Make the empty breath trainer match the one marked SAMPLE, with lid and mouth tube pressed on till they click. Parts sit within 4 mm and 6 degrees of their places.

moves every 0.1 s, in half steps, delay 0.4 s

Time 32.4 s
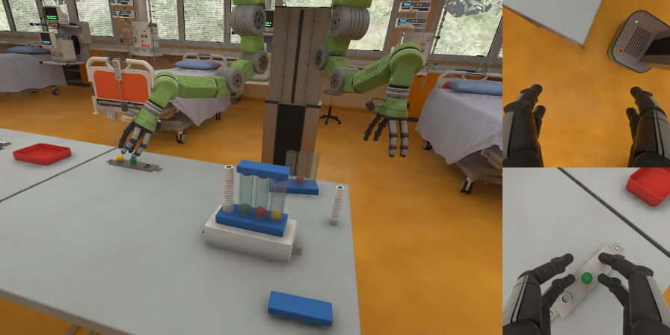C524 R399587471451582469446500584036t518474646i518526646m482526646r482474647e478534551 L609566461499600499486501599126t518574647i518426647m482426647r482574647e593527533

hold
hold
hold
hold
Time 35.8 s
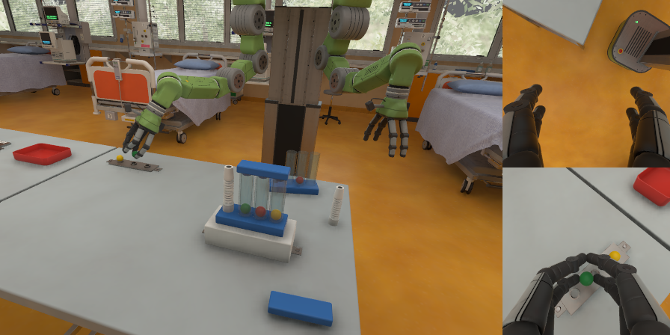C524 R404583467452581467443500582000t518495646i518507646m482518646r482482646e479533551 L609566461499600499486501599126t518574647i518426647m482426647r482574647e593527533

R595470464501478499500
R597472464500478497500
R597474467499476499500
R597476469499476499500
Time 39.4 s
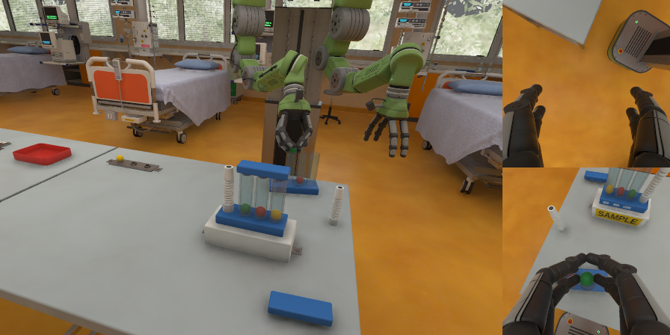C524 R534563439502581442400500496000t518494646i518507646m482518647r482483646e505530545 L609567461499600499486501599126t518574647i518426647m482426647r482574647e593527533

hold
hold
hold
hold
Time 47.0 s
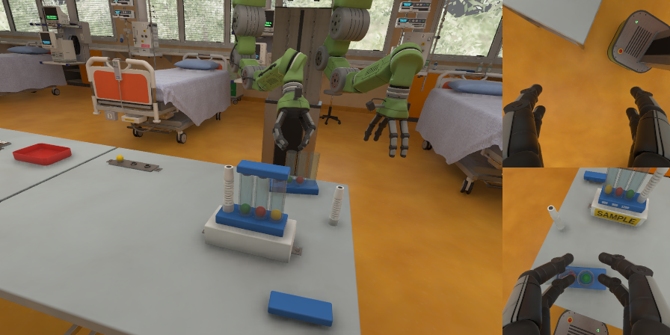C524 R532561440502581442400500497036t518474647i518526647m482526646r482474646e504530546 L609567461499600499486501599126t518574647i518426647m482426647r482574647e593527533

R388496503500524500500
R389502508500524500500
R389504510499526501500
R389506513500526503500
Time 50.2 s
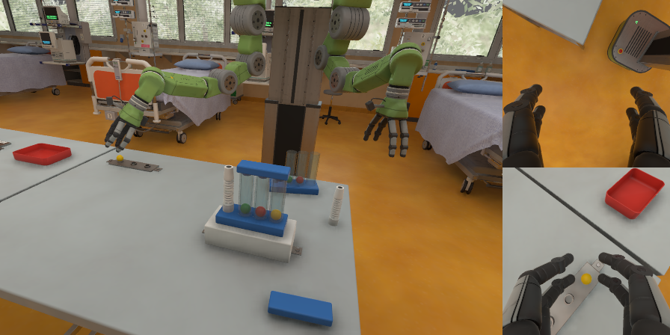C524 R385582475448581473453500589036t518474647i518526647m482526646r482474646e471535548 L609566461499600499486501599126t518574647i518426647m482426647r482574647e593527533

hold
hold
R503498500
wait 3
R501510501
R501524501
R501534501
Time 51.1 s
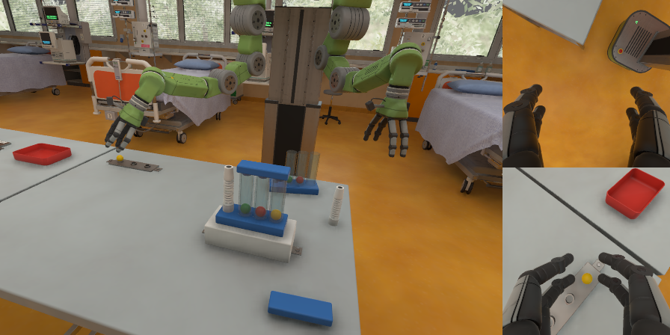C524 R385582475448581473453500589036t518474647i518526647m482526646r482474646e472535548 L609566461499600499486501599126t518574647i518426647m482426647r482574647e593527533

R501538501
R501534501
R501522501
R501508501
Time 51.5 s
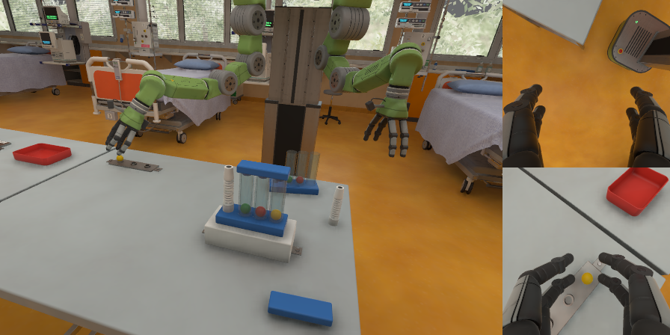C524 R385585475448581473453500589036t518474647i518526647m482526646r482474646e472536547 L609566461499600499486501599126t518574647i518426647m482426647r482574647e593527533

hold
hold
R500498503
hold
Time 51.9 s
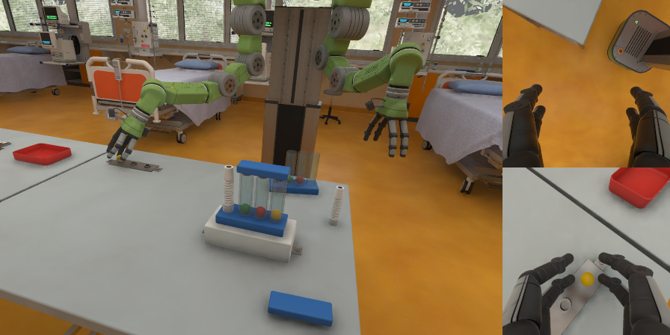C524 R385592475448581473453500589036t518474647i518526647m482526646r482474646e471538547 L609566461499600499486501599126t518574647i518426647m482426647r482574647e593527533

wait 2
R500500503t500505500i500495500m500496500r500504500
R501500504
R501500504t500505500i500495500m500496500r500504500
Rt500505500i500495500m500496500r500504500
Rt500505500i500495500m500496500r500504500
Rt500505500i500495500m500496500r500504500
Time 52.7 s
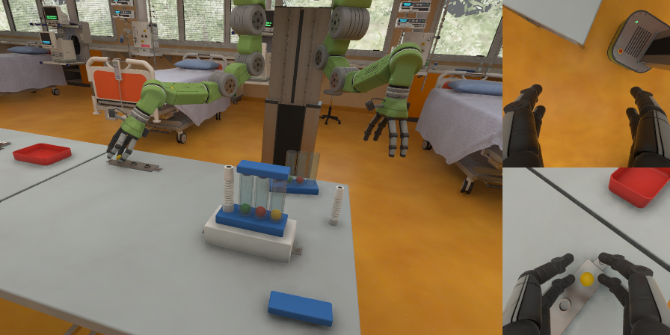C524 R385592475448581473453500589031t518477647i518524647m482524646r482475646e472538548 L609566461499600499486501599126t518574647i518426647m482426647r482574647e593527533

Rt500505500i500495500m500496500r500504500
Rt500505500i500495500m500496500r500504500
Rt500505500i500495500m500501500r500499500
Rt500505500i500495500m500501500r500499500
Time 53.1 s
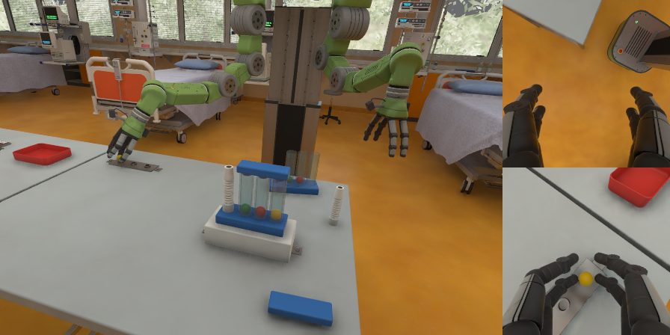C524 R385592475448581472453500589019t518483647i518518647m482520646r482480646e472538548 L609566461499600499486501599126t518574647i518426647m482426647r482574647e593527533

Rt500505500i500494500
Rt500505500i500494500
Rt500504500i500494500
Rt500502499i500496498m500495499r500505499
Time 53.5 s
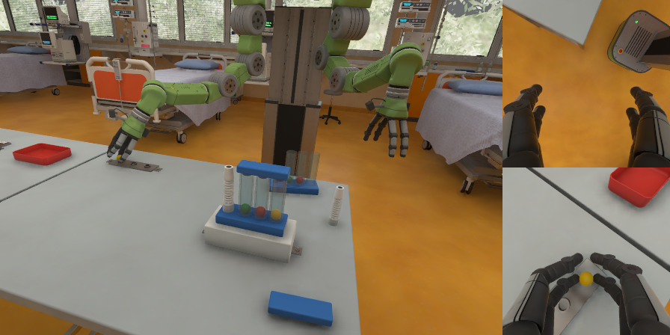C524 R385592475448581473453500589007t518490647i518513647m482519647r482481647e472538548 L609566461499600499486501599126t518574647i518426647m482426647r482574647e593527533

Rt500506497i500491495m500489497r500511497
Rt500504498i500494497m500493498r500507498
hold
hold
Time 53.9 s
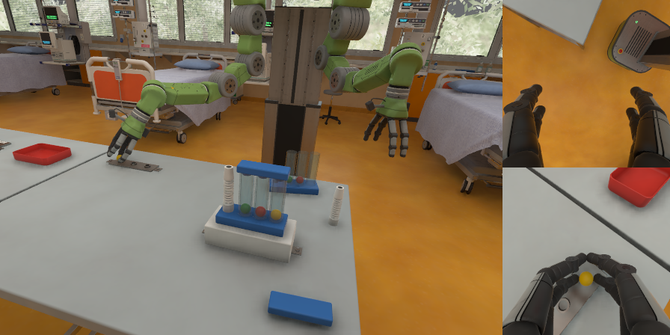C524 R385592475448581473453500589000t518494647i518508648m482519647r482480647e472538548 L609566461499600499486501599126t518574647i518426647m482426647r482574647e593527533

R506484497
R513466493500498500500e504486499
R532450484500494500500
R553442472500490500500t500503499i500495498
R573442464500484500500
R586444460500480500500
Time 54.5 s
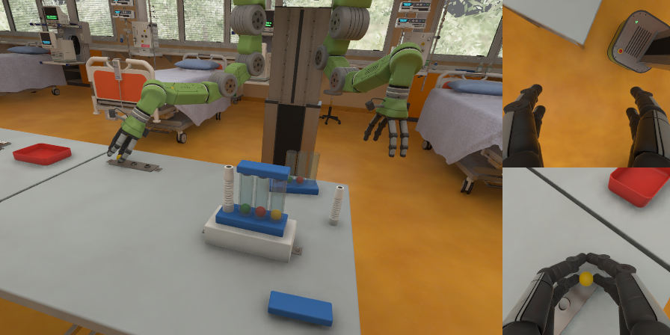C524 R385591475448581472453500588000t518495646i518507647m482517646r482482647e472538548 L609566461499600499486501599126t518574647i518426647m482426647r482574647e593527533

R593450459500480500500t500503498
R596456459500480500500i500496498
R599464462500478497500
R600466464500476497500
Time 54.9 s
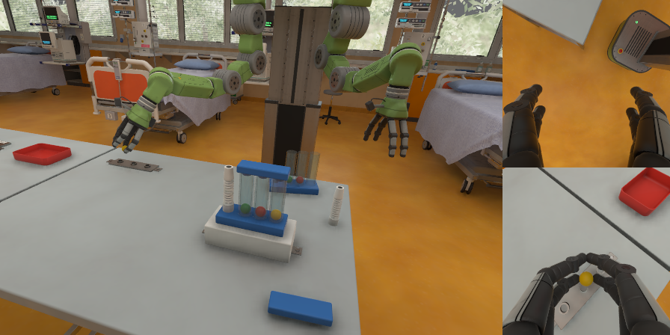C524 R398578468450580468445500584000t518494647i518507647m482517646r482482647e478535549 L609566461499600499486501599126t518574647i518426647m482426647r482574647e592526533

R602468465500476500500t500502499
R604470465500476500500
R604472468499476499500
R607476471500476497500
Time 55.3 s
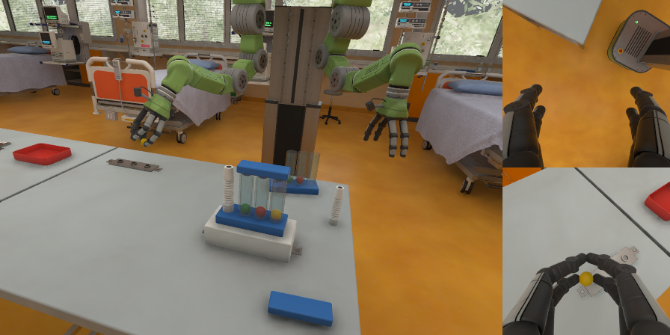C524 R416570460455580461435500576000t518494646i518507646m482517646r482482647e483534551 L609567461499600499486501599126t518574647i518426647m482426647r482574647e593526533

R606476472501474499500
R606478472500474500500
R607478474499474499500
R608482478500474497500
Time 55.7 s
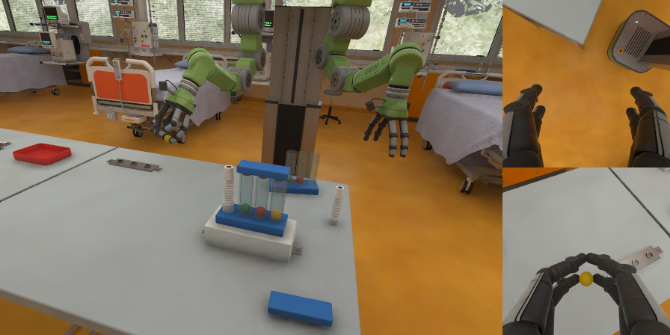C524 R439564453462580454423500563000t518494646i518507646m482517646r482482647e488533552 L609566461499600499486501599126t518574647i518426647m482426647r482574647e593526533

R610484480501474499500
R608484481500474500500
R610484483499474499500
R608486484499474499500
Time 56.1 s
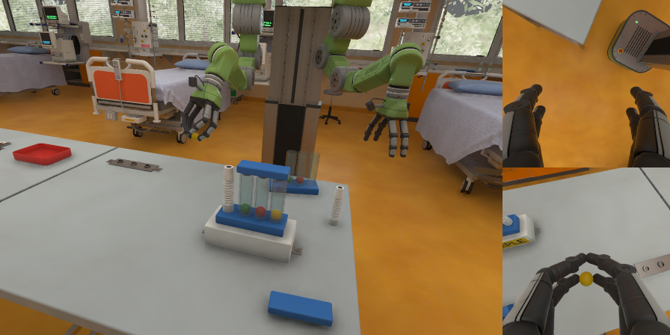C524 R465559446472580447411499546000t518494646i518507646m482517646r482482647e493532552 L609567461499600499486501599126t518574647i518426647m482426647r482574647e593526533

R608490487500474497500
R609492488500476497500
R609492491499476499500
R609494494500476500500
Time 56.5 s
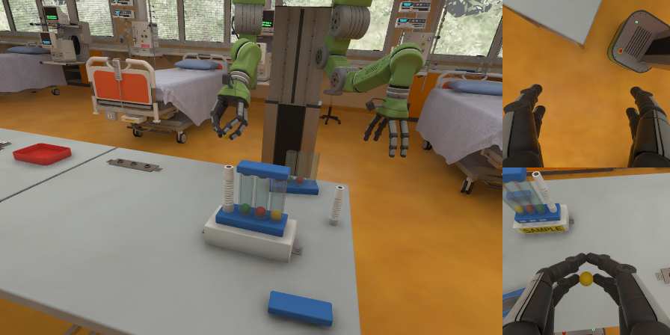C524 R486556442481580444405499531000t518494646i518507646m482517646r482482647e496531550 L609567461499600499486501599126t518574647i518426647m482426647r482574647e593526533

R611500495500476500500
R611502495499476499500
R608508501500476497500
R603514502500478497500
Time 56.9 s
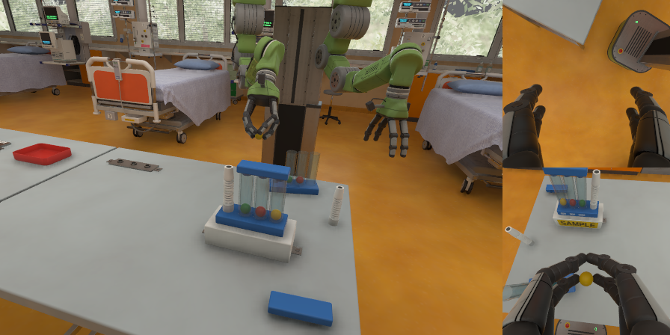C524 R510554439492580441401499513000t518494646i518507646m482517646r482482647e500530547 L609567461499600499486501599126t518574647i518426647m482426647r482574647e593526533

R589524504499480499500
R568530505499484499500
R541530506
R518526505500496497500
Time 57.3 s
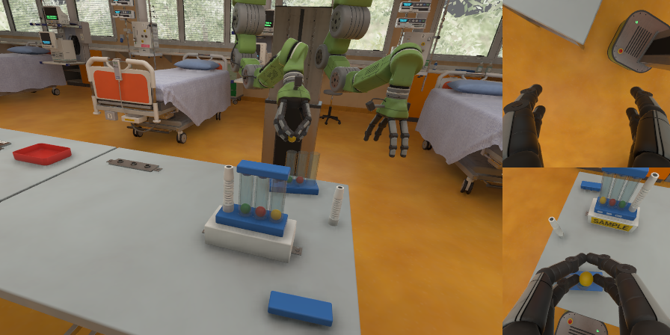C524 R537556438503581441400499494000t518494646i518507646m482517646r482482647e508529542 L609567461499600499486501599126t518574647i518426647m482426647r482574647e592526533

R506514503
R497504503500498500500
R497498503
hold
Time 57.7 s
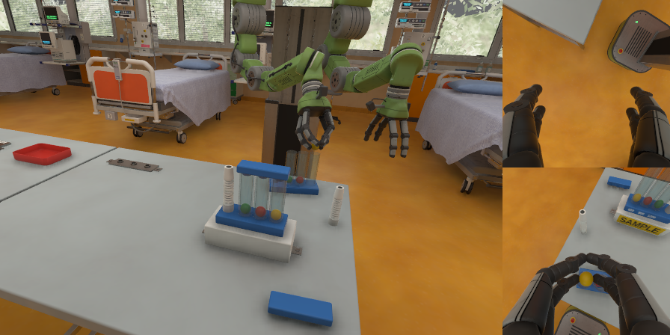C524 R550561438508581442401499485000t518494646i518507646m482517646r482482647e510530542 L609567461499600499486501599126t518574647i518426647m482426647r482574647e592526533

hold
Ri500497498
hold
hold
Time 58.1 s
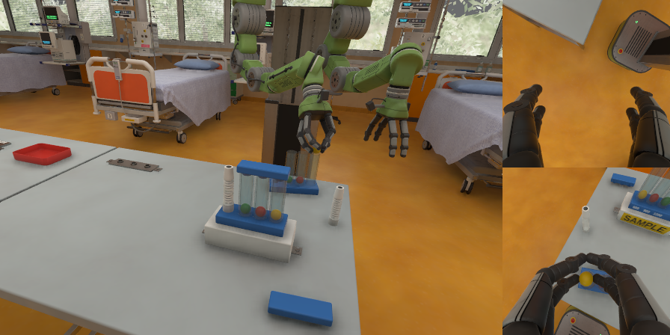C524 R551563439509581442401500484000t518494646i518507646m482517646r482482647e510531542 L609567461499600499486501599126t518574647i518426647m482426647r482574647e593526533

Rt500502499
Re497486506
R497498503
Re497490506
hold
R497500503i500496499
hold
